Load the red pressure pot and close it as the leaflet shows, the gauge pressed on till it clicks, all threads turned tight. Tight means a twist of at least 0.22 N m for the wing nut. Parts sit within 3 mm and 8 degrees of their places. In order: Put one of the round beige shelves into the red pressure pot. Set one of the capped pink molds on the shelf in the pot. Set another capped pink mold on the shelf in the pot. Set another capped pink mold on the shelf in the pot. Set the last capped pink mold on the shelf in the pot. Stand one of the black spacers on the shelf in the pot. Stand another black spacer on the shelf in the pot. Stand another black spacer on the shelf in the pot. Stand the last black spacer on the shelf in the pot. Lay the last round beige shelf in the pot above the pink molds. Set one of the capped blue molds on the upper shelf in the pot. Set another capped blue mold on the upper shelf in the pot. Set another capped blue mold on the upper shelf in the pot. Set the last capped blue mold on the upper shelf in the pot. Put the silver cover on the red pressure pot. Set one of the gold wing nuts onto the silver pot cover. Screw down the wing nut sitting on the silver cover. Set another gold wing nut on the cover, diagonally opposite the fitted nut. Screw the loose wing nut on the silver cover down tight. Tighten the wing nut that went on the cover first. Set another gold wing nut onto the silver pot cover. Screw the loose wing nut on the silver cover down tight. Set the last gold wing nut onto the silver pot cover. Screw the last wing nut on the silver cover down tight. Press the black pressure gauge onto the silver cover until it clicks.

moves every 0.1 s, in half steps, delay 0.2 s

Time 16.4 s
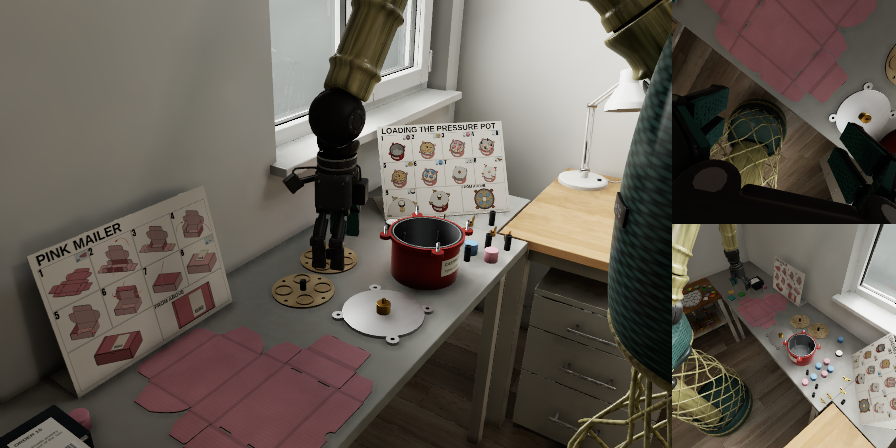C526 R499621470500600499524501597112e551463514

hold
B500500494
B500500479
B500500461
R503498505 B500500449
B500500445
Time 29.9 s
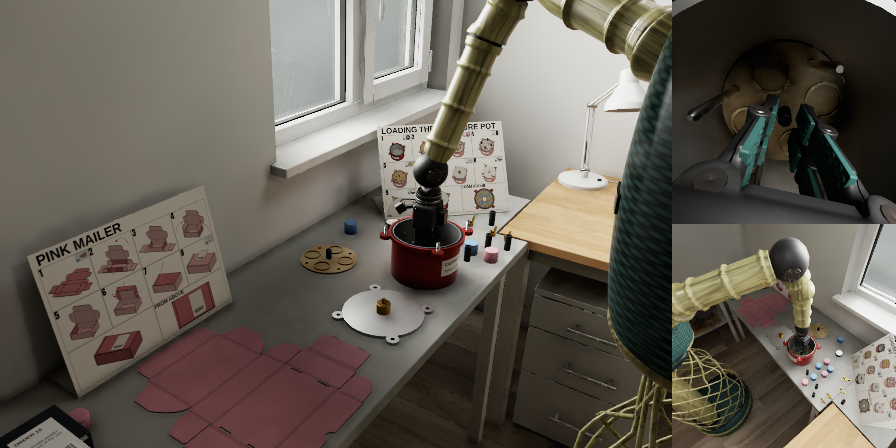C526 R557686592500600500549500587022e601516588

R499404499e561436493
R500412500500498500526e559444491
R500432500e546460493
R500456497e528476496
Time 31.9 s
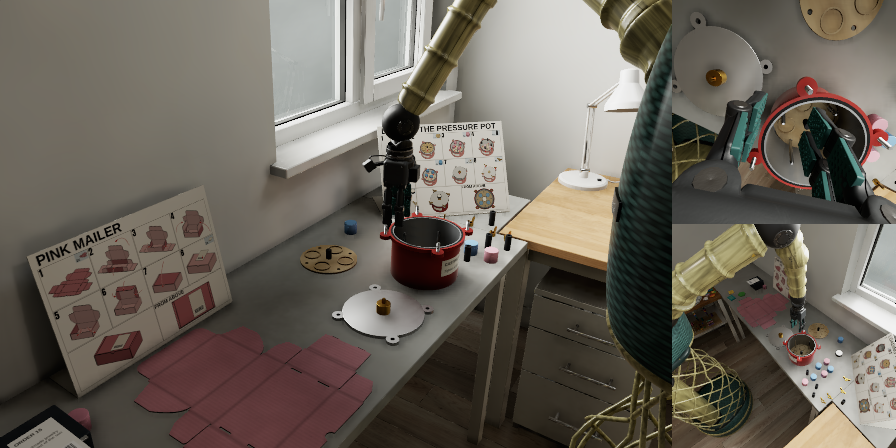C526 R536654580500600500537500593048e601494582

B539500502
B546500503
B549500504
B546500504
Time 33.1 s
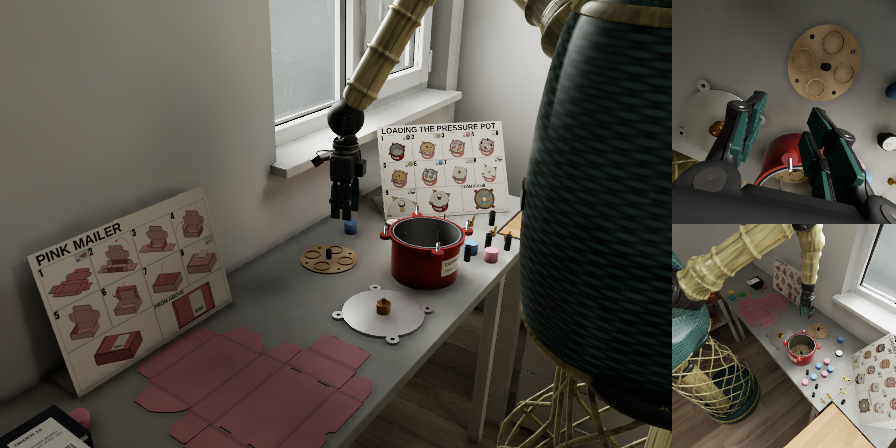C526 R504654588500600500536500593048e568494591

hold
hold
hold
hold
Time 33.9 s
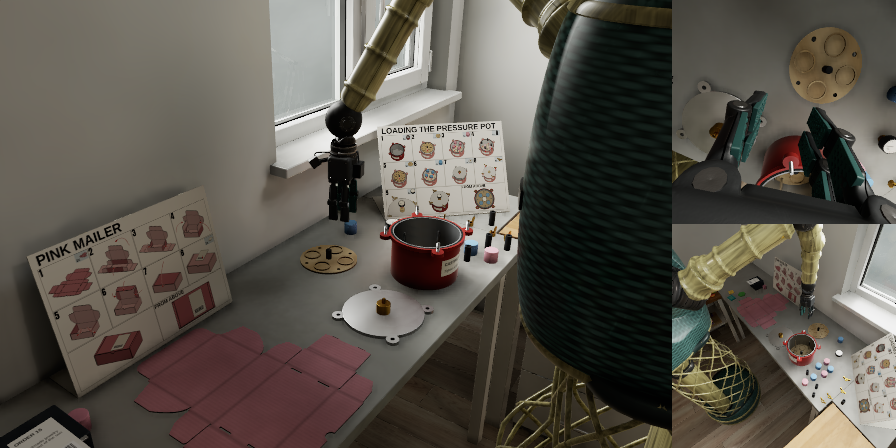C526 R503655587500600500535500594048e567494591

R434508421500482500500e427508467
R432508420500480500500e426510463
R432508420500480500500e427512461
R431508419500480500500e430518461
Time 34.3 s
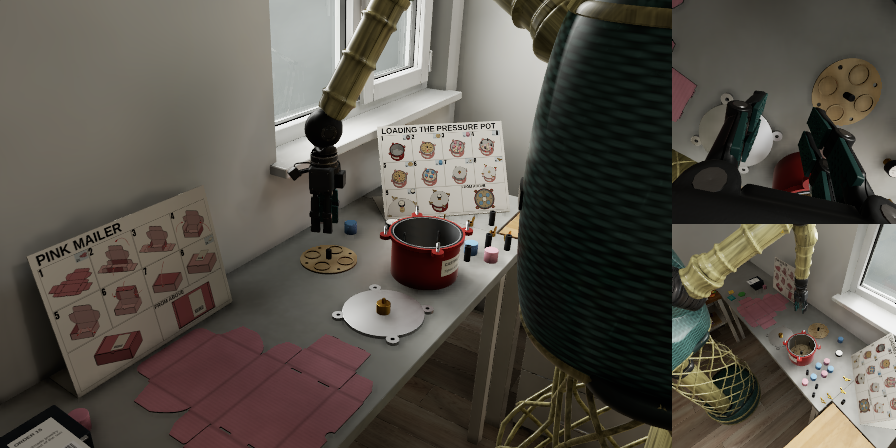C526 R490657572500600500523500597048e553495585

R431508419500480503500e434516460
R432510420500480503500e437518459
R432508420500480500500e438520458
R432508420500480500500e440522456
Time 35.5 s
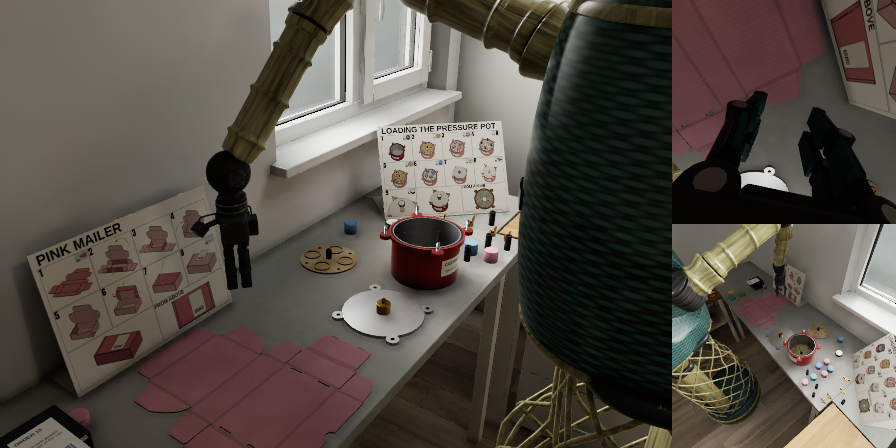C526 R444664519501600500477500597048e512510556

R432510420500480500500
R432510420499480501500
R432510420499480501500e460546448
R432508420499480501500e462548447
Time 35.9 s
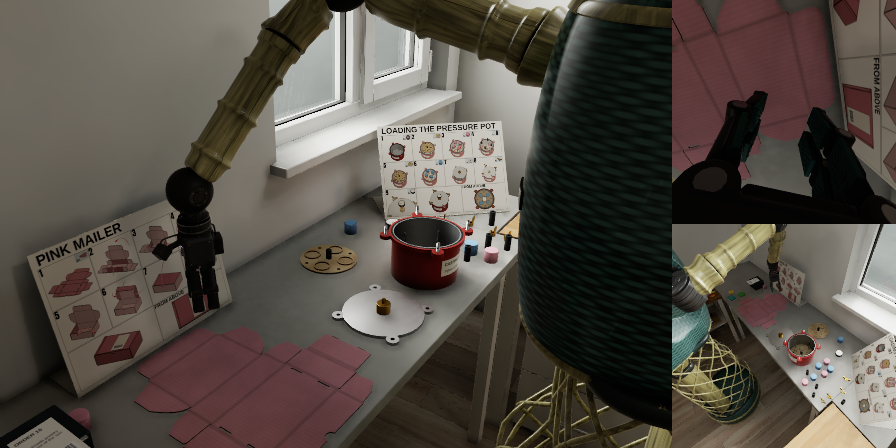C526 R429666502501600500463500593048e501518545

R431510422501480501500e464548441
R432510420501480501500e465548437
R433510419499480501500e465552434
R432508420499482501500e470552432
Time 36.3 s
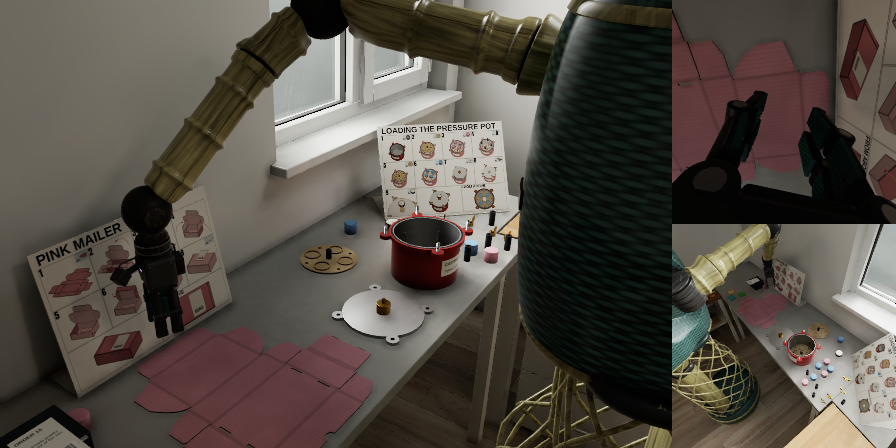C526 R414668484501600500449500586048e492528533

R431510422500482503500e472558429
R429510420501480501500e476562422
R432512420501480501500e477566415
R434516421500480503500
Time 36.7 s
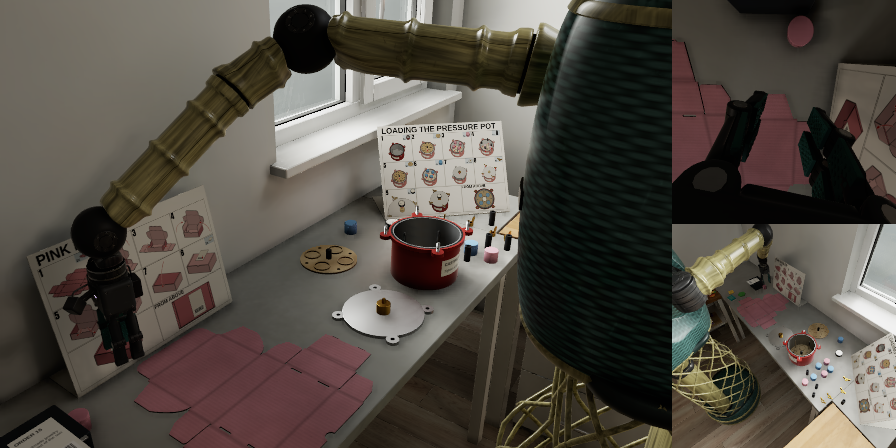C526 R399670467501600500437501578048e485541518

R441534434500478503500
R455550449501478501500
R474552472500484500500
R490540491500492503500
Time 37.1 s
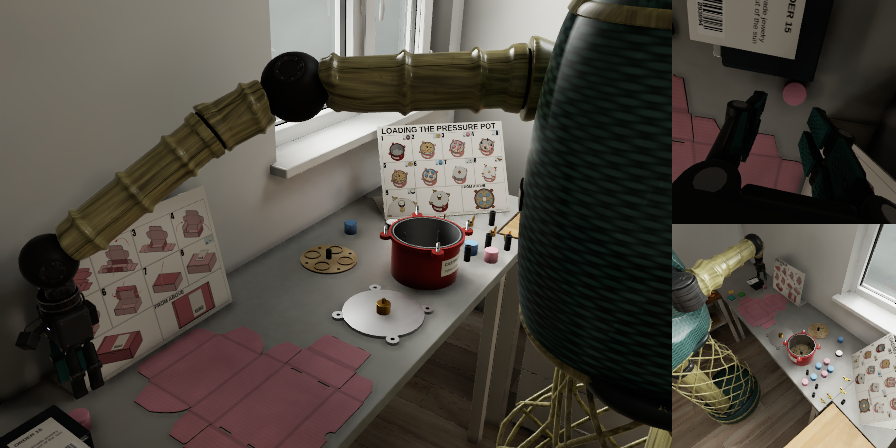C526 R385676451501600500425501567048e481557498

R496520502500496503500
hold
R500508500501500501500
hold
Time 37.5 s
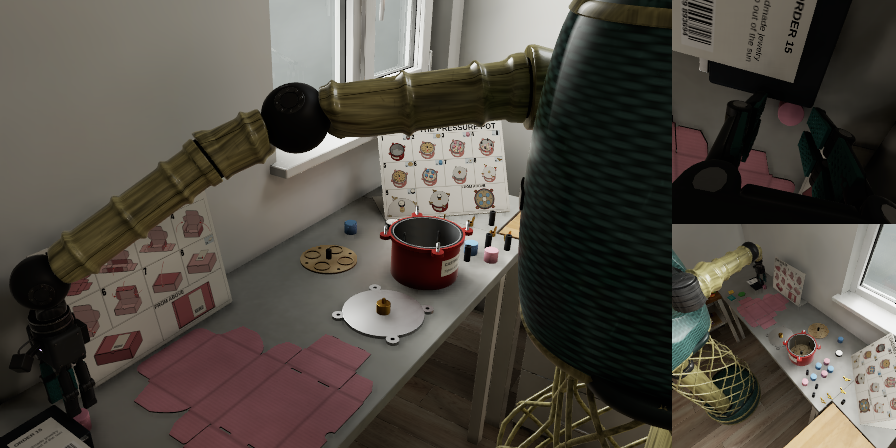C526 R383682449501600499421501562049e481568490

hold
R498516509
R494524516
R494540519
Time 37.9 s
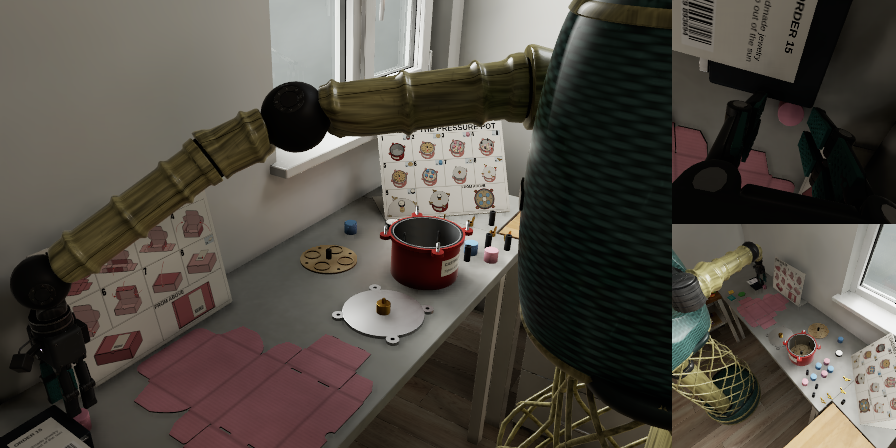C526 R383682449500600499421501562049e481568490

R493556523
R494572522
R496588523510502501507
R492510500501500499510 B500500500
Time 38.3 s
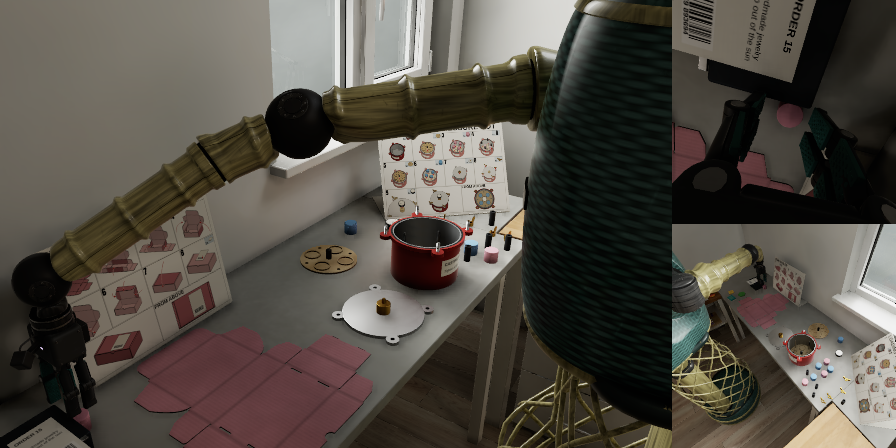C526 R382682449501600494421504561052e482571490

R492510500503500500500
R493506499509500502489
hold
hold
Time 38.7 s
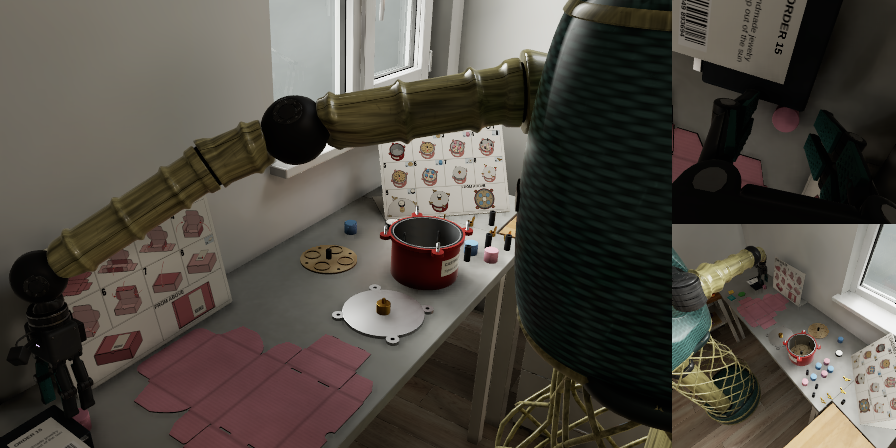C526 R381684449504599487420511559063e482574492

R499504507512500505497
R499498513516500506500
R501498520517500508500
R504498525516500506500
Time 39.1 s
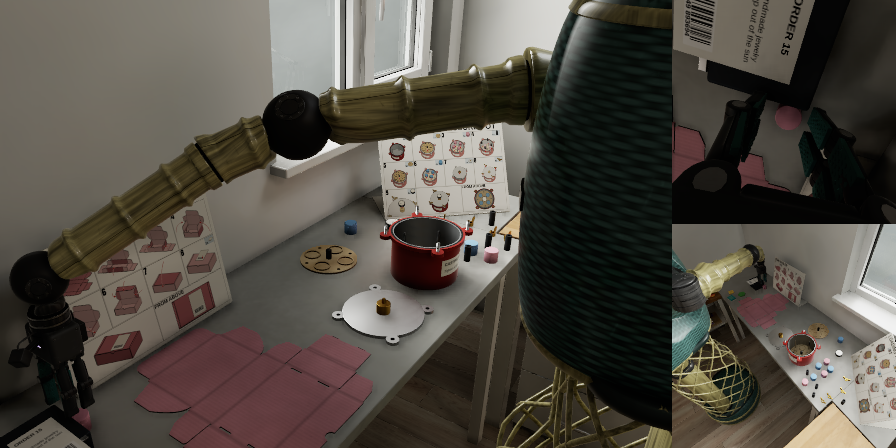C526 R381682449502600494420505560049e482572491

R504500520510500504500
R502502510504500501500
hold
hold
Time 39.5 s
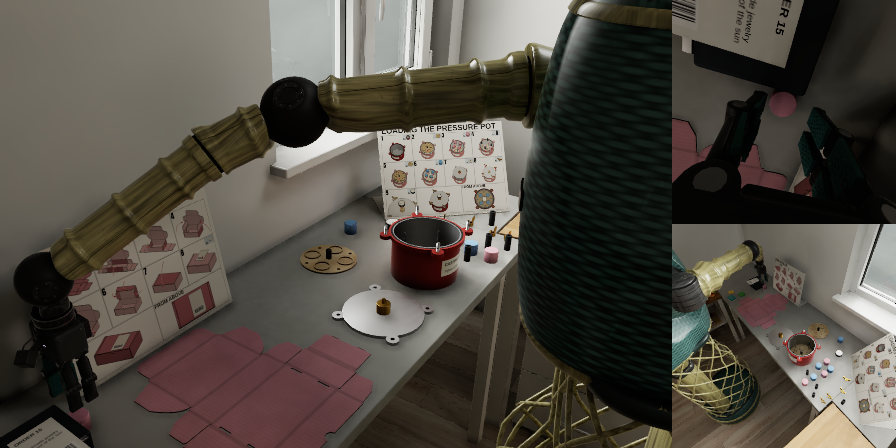C526 R382682453499600502420497560049e481566491

hold
hold
R499502501
hold
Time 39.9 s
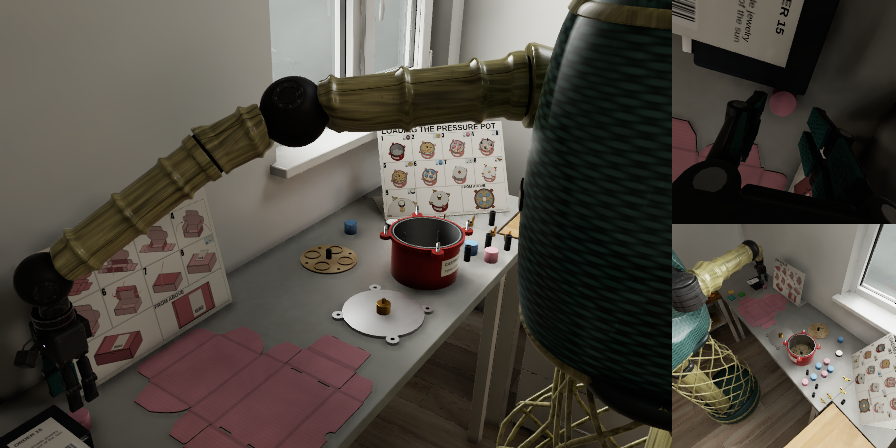C526 R382682453499600503420497560049e481566491

hold
hold
R501500501
hold
R500508500
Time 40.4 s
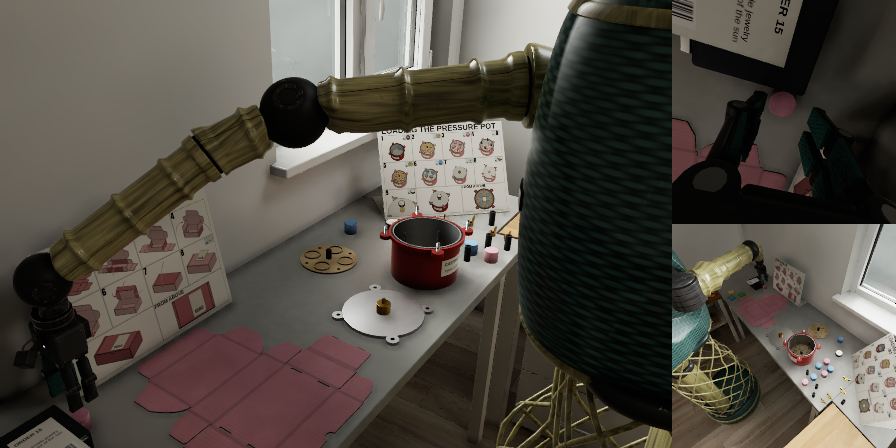C526 R382682453499600503420497560049e481566491

R501522499499500499500
R503538497496500499500
R503548497496500499500
R503546500497500497500
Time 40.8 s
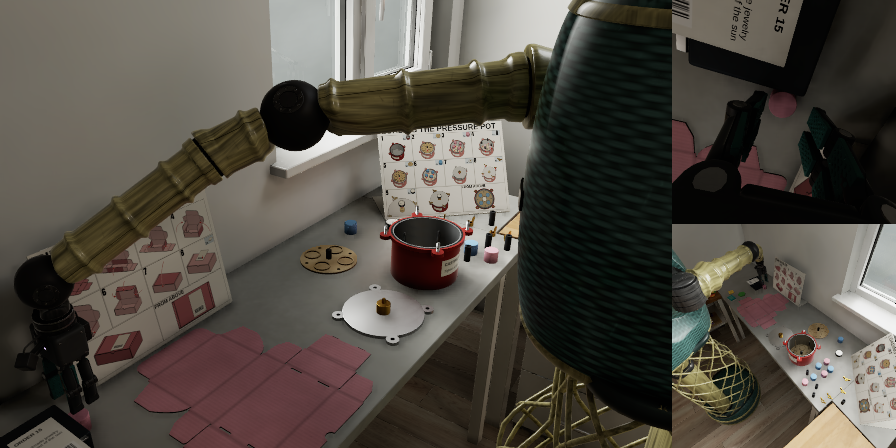C526 R382684453499600502420498560049e481568490

R500538500
R500526500
R501512499
hold
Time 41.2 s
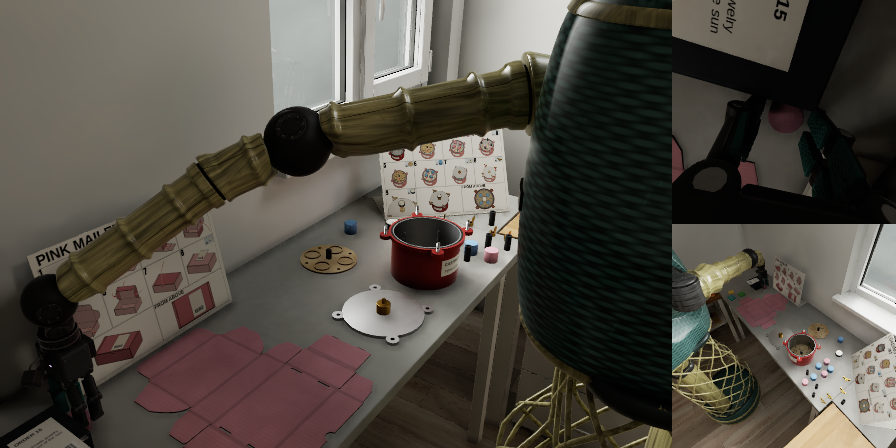C526 R382694453501600500420501560049e483579487

hold
R500500500499500501483
hold
hold
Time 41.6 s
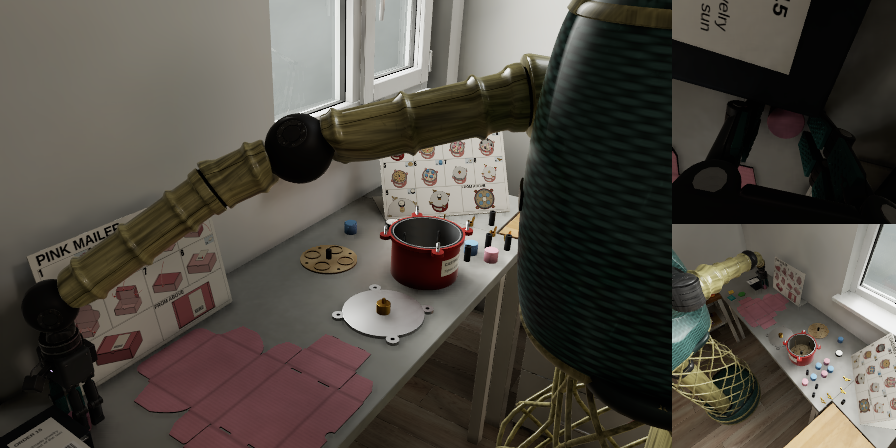C526 R382695452501600500420501560049e483580486

hold
hold
hold
R500486500500500500495
R503468500e494470522
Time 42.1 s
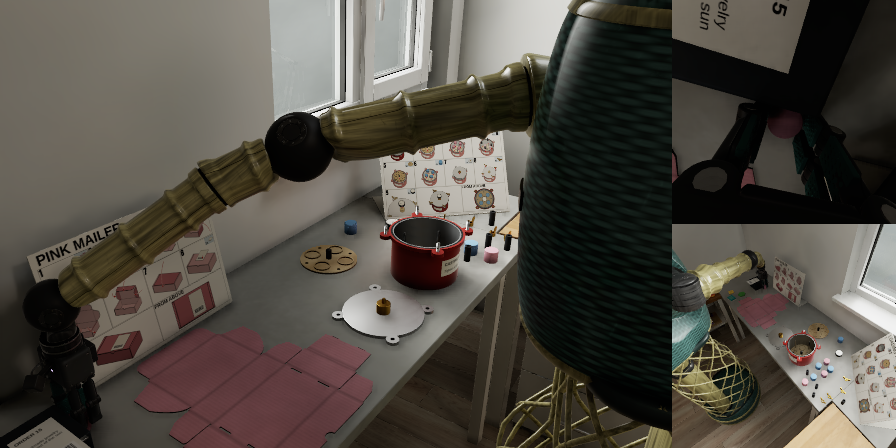C526 R382695452500600499420500560035e483580487

R510440501e491436540
R523422502e490406553
R541414508e492390566
R559422510
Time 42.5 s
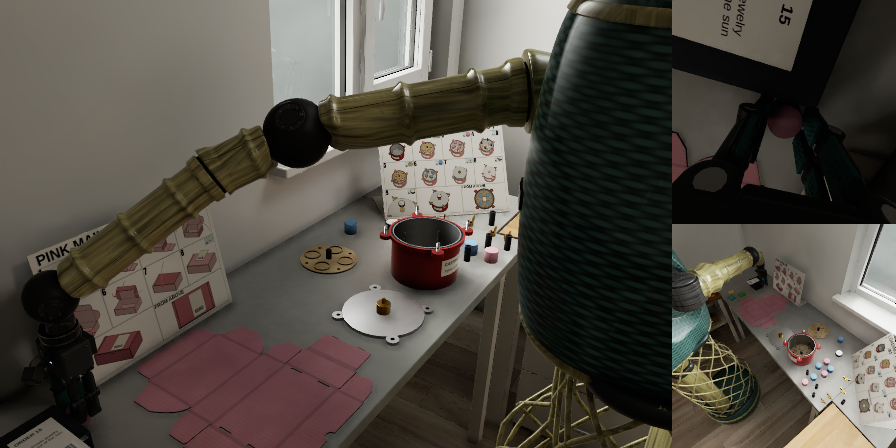C526 R383689452500600500420500560034e482572491

R567428509
R566436508
R551454506
R534472504
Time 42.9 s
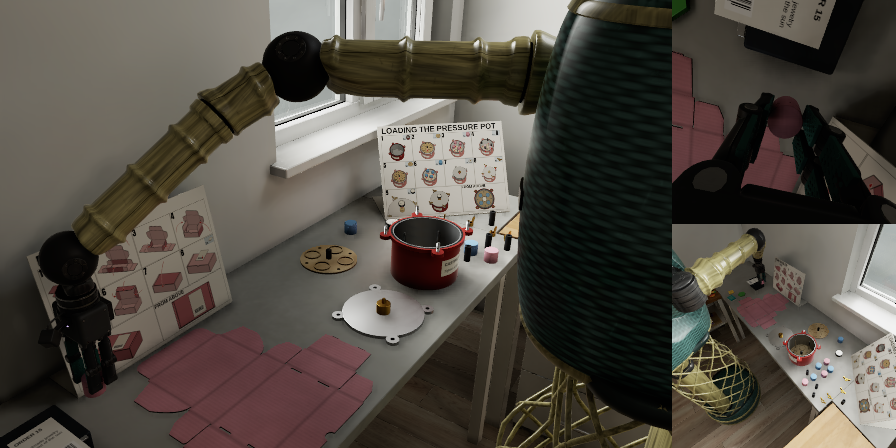C526 R394672454499600500420499560034e482547505

R516488501
hold
hold
B500500499
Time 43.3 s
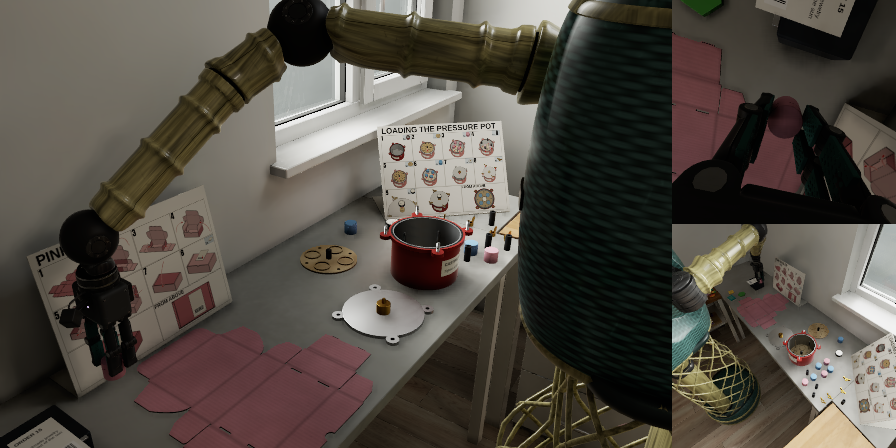C526 R402665455500600499420500560034e484536510

B500500494
B500500483
B500500470
R502498507 B500500459
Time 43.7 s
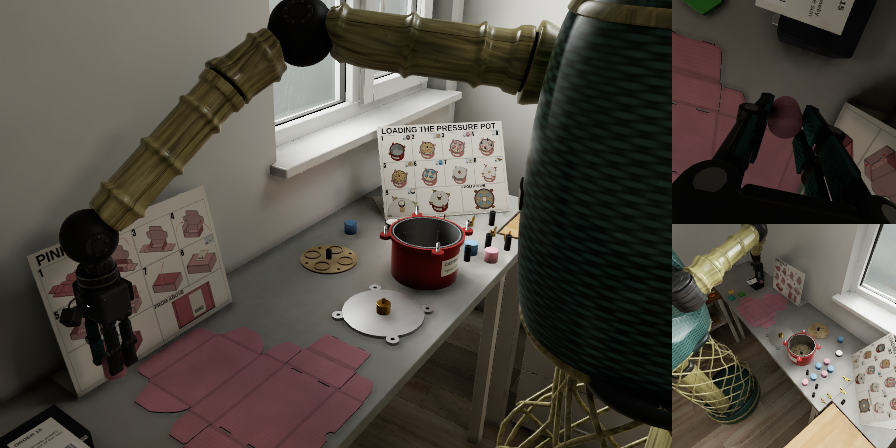C526 R402665456500600500420501560034e485536511

B500500449
B500500440
R501500501 B500500432
B500500427
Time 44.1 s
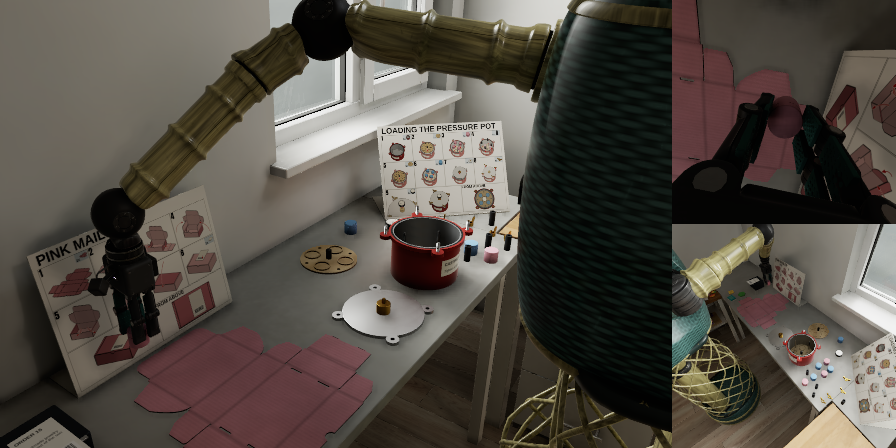C526 R408665481500600499428501569034e496536525

B500500424
B500500423
R501498499 B500500424
B500500428
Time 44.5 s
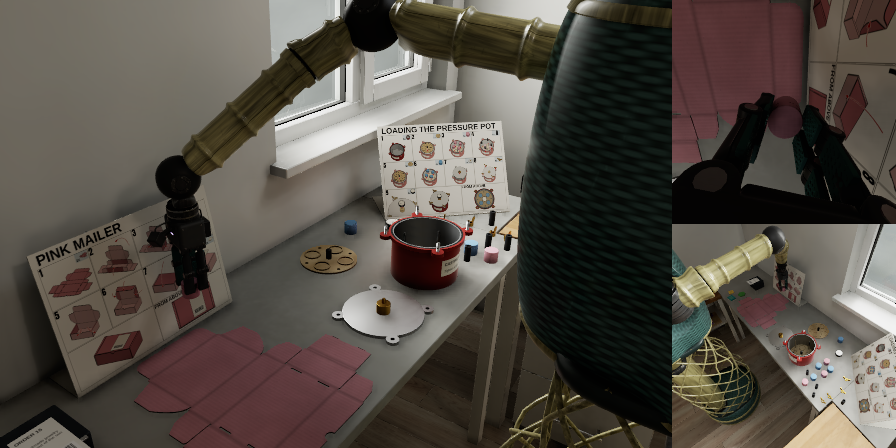C526 R425665524500600499444501583034e520536548

B500500434
B500500441
B500500449
R497498497 B500500459
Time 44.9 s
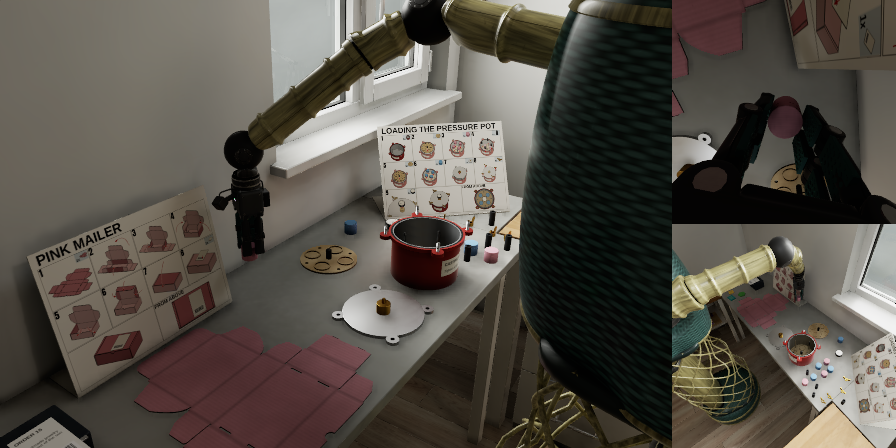C526 R451665562500600499464501593034e549536565

B500500471
R497500497501500499500 B500500483
R496500496
hold
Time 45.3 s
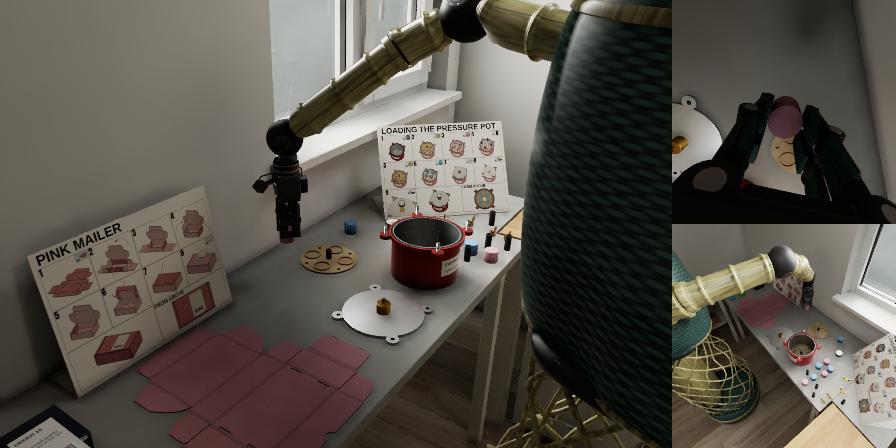C526 R470665581500600499476501597034e568536571

R499500499
hold
hold
R506484500
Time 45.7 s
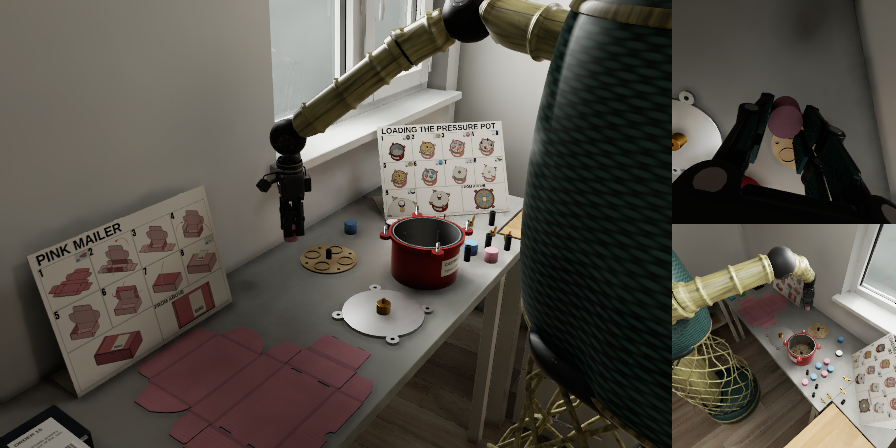C526 R471665582500600500477500597034e568536571

R516470501
R544464505500502500500
R577470507499504501500
R598476510499504501500e573442536
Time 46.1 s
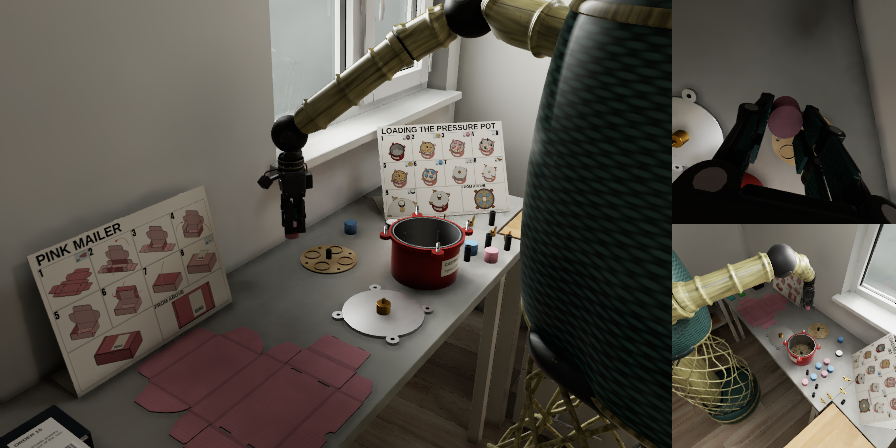C526 R472662582500600500477500597034e570533572

R605486511499504501500e578448536
R605490511499504501500e578454533
R602490509499504501500
R604490510499504501500
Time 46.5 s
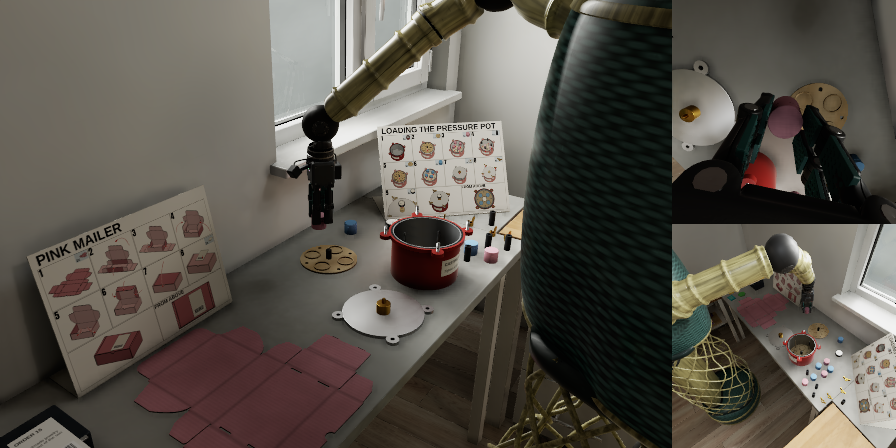C526 R492657585498600500480500598034e584520578

R605490511499506501500
R607490513499506501500e579464520
R605492511499504501500e585468520
R604492513499504501500e580470516
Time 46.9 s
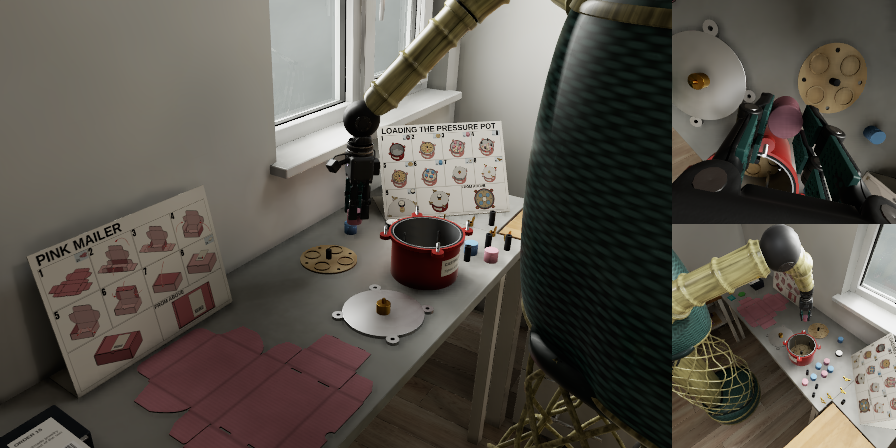C526 R514655587496600500484500599034e600509583

R600494512499504501500e574472510
R585514507497504500500e556490510
R565536505500504500500e533508511
R536544505500504500500e508518510
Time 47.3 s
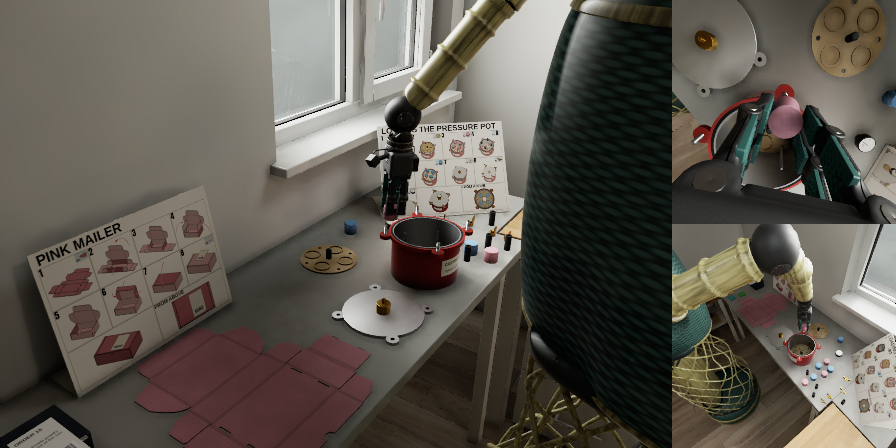C526 R537653590494600499487500599034e618502586

R516538503
R504520501500502500500
hold
hold
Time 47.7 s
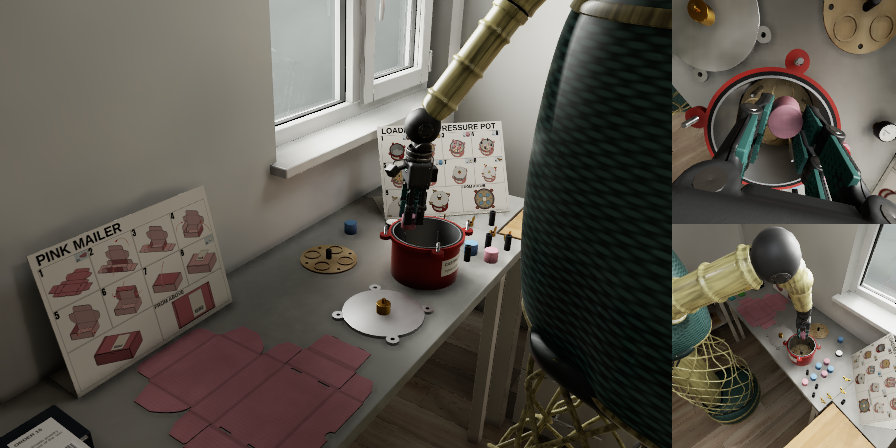C526 R547662591494600499489501599034e621506588

hold
R494514497
R493532496
R496554496
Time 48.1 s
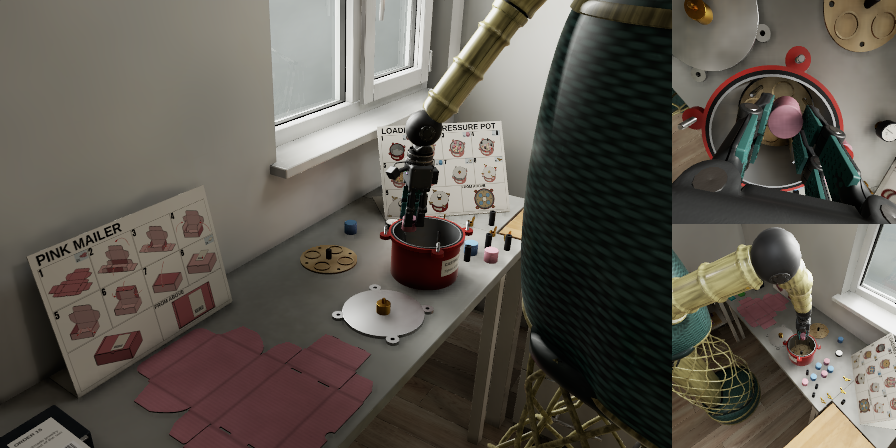C526 R547662590493600499490500600034e621506588

R497570497e464550508
R499580499e465558509
R500582500
R500564500
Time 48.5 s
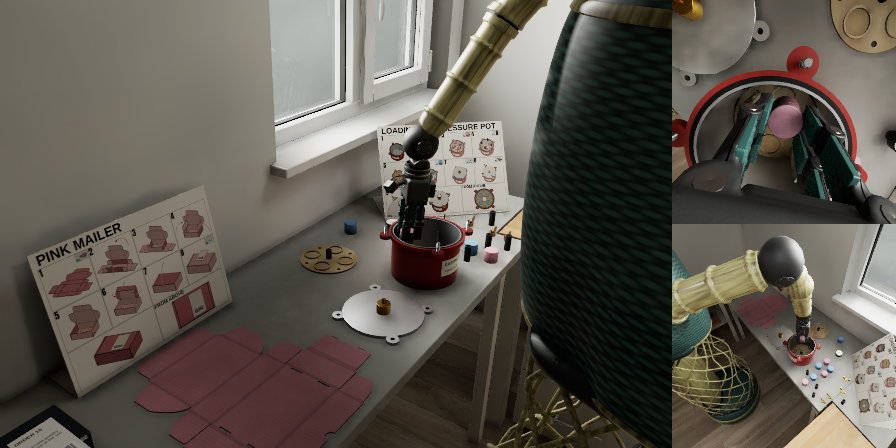C526 R546673590494600499490501599034e615513589

R499542499
R499518499
hold
hold
